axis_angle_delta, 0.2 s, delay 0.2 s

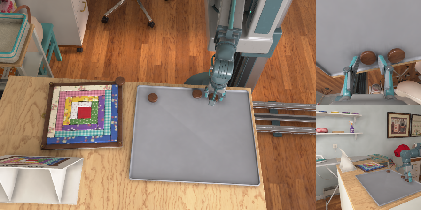R 121 430 23, -4 -15 -99, 97 -26 0, 52. Camera 373 1256 1220, -1 -54 -84, -100 -3 3

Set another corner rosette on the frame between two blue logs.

position: 0.0 0.0 0.0; gripper: 3.6
